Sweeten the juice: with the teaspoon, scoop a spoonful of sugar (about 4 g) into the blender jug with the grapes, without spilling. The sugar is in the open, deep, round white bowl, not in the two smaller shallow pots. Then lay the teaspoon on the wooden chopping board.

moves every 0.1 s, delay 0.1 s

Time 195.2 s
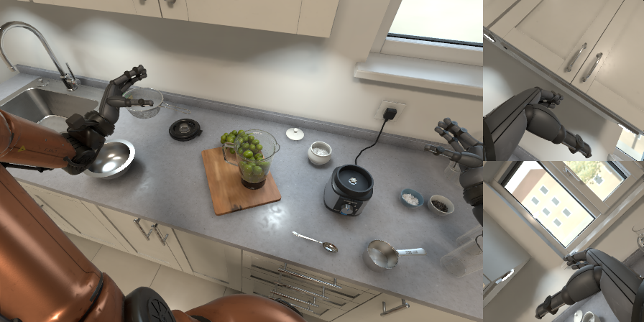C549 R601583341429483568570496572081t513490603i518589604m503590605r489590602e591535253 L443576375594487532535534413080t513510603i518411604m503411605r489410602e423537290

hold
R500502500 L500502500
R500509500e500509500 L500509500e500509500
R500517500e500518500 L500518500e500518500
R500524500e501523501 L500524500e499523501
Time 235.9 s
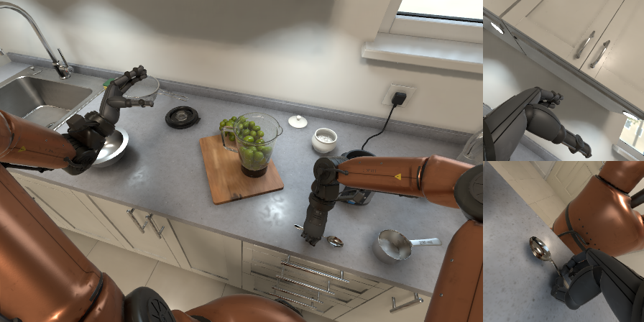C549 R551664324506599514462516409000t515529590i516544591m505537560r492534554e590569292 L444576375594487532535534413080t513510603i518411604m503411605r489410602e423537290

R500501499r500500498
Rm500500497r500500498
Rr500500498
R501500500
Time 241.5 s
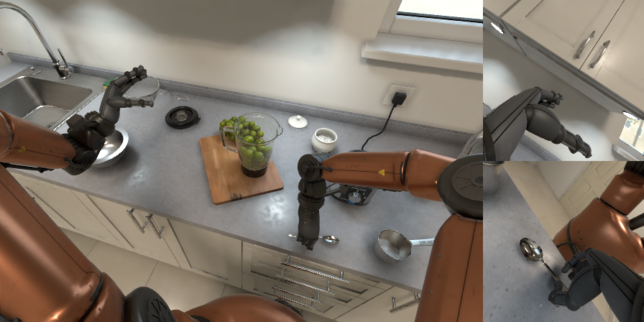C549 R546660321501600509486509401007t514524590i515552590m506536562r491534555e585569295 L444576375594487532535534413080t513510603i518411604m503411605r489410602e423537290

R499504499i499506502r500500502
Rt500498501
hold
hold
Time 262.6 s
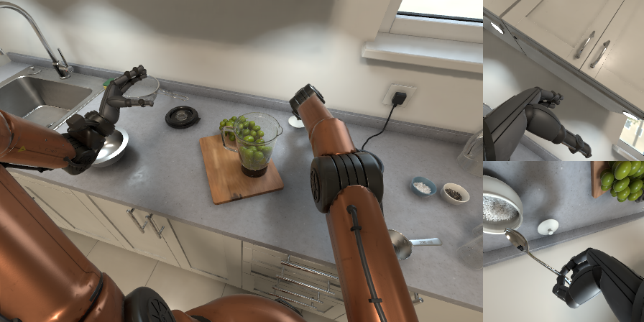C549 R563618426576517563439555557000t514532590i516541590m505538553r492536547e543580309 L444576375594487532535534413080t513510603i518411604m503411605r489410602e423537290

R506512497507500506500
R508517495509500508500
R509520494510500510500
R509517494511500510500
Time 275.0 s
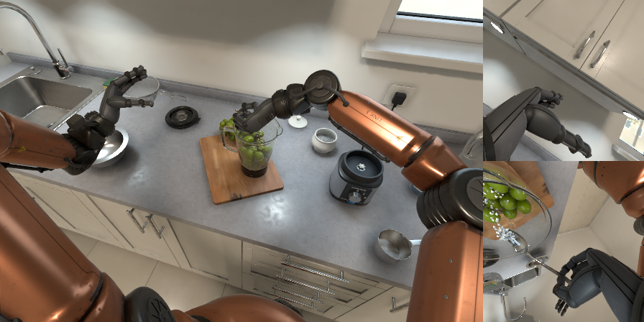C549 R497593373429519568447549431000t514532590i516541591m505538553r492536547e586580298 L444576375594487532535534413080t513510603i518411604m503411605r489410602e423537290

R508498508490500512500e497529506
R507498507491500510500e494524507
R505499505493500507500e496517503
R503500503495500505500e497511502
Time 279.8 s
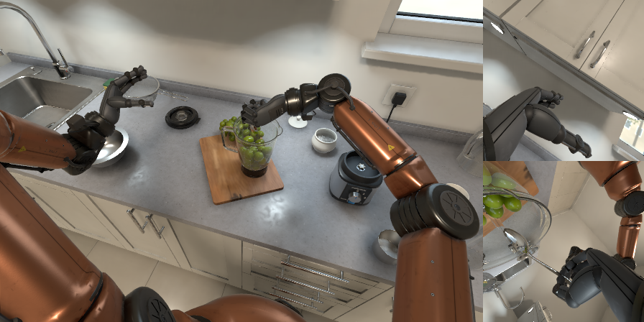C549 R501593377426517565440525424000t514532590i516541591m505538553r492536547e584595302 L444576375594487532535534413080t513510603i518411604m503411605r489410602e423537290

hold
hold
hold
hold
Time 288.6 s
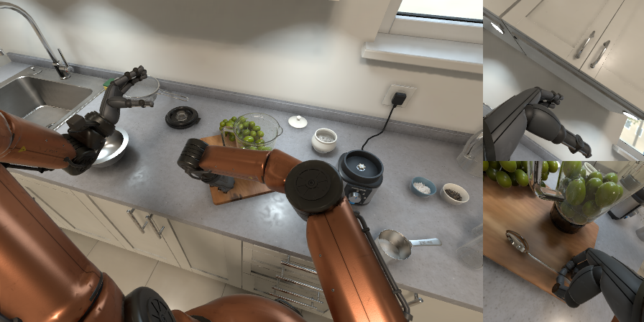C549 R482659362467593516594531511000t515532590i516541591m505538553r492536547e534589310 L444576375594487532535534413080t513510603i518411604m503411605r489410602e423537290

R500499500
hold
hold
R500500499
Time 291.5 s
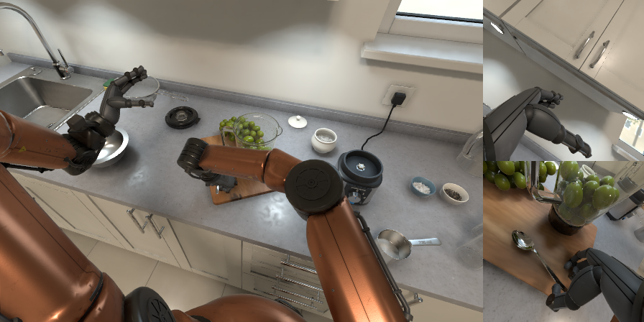C549 R482658362468593516595530511020t514517591i513563592m505536562r492534555e533588310 L444576375594487532535534413080t513510603i518411604m503411605r489410602e423537291

hold
hold
R497504499i500500501
R497503499
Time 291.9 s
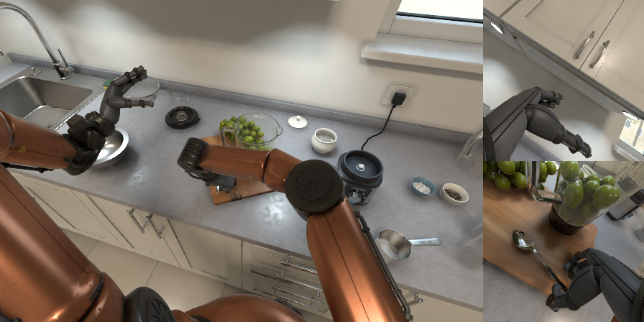C549 R482658362468593516595530511019t514517591i514561592m505536562r492534555e533588310 L443576375594487532535534413080t513510603i518411604m503411605r489410602e423537291

R498502499
R498501499
R499500500i499501500
R499499500
R499498500
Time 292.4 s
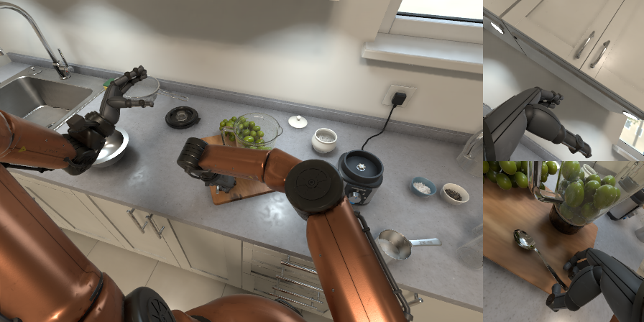C549 R482658362468593516594531511019t514517591i514561593m505536562r492534555e533588310 L444576375594487532535534413080t513510603i518411604m503411605r489410602e423537290

Ri500501499
R500498499i500500499
hold
hold
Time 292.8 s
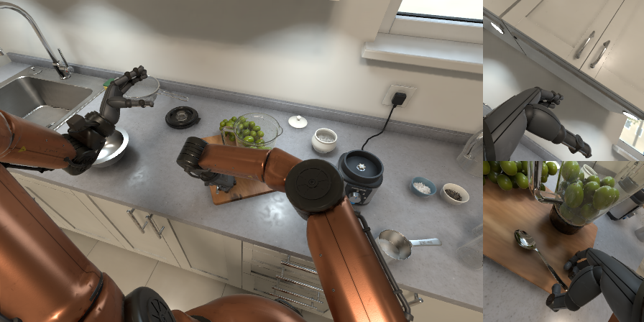C549 R481658362467593516594531511020t514517591i514562592m505536562r492534555e534588310 L444576375594487532535534413080t513510603i518411604m503411605r489410602e423537290

R501500500
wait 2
R500496499t499491502i499510503
R499491498t499490503
R499483495i499509502
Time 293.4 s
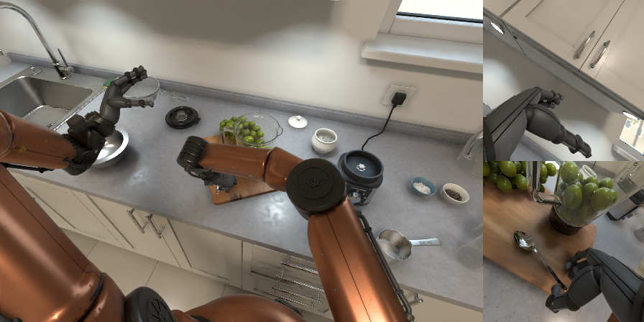C549 R482657362467593516594531511025t514513592i513566593m505536562r492534555e534587309 L444576375594487532535534413080t513510603i518411604m503411605r489410602e423537290

R501477491t499496501
R503474484
R505474476
R507474469
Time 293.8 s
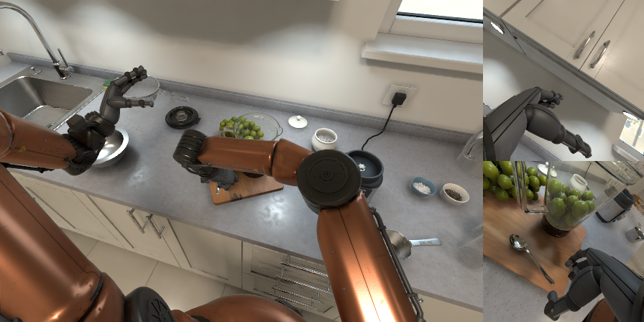C549 R482647356467593516594531512034t513507593i512572594m505536562r492534555e537581309 L444576374594487532535534413080t513510603i518411604m503411605r489410602e423537290

R508475466
R508477466
R507479469
R505484477e510489496
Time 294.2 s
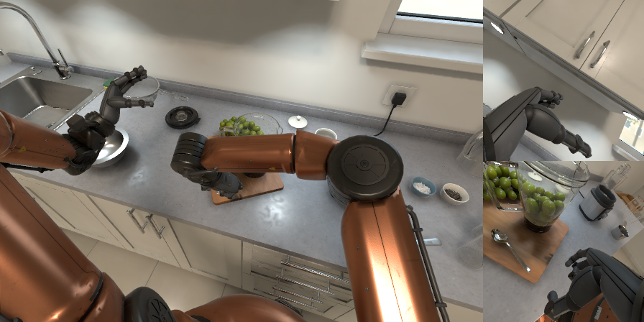C549 R486636342467593516594531512035t513507593i512572594m505536562r492534555e545570306 L444576375594487532534534413080t513510603i518411604m503411605r489410602e423537290

R504490486
R502496494
R500499498
hold
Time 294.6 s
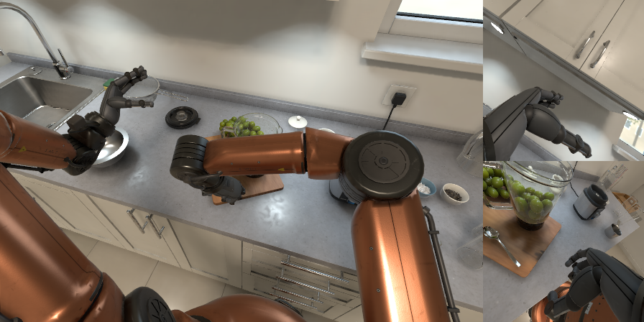C549 R487633337467593516594531512035t513507593i512572594m505536562r492534555e549567305 L444577375594487532534534413080t513510603i518411604m503411605r489410602e423537290

hold
hold
hold
hold
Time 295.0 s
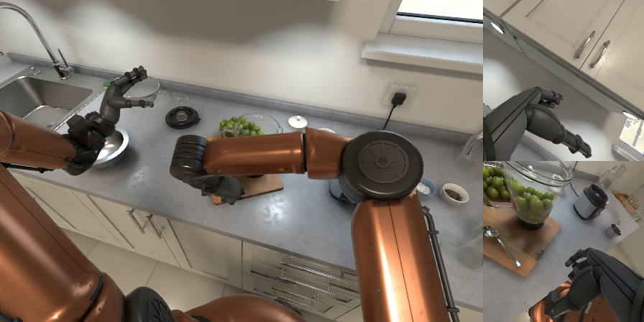C549 R487633337467593516594531512035t513507593i512572594m505536562r492534555e549567305 L444577375594487532535534413080t513510603i518411604m503411605r489410602e423537290

hold
hold
hold
hold
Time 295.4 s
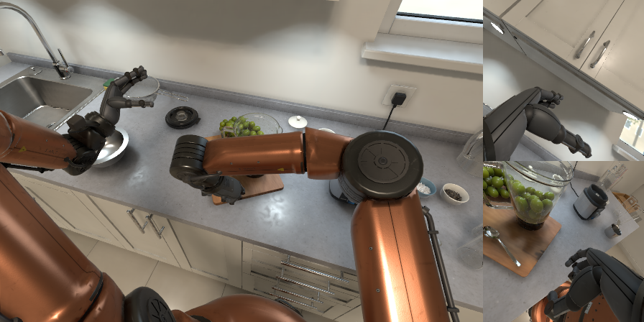C549 R487633337467593516594531512035t513507593i512572594m505536562r492534555e549567305 L444577375594487532535534413080t513510603i518411604m503411605r489410602e423537290

done
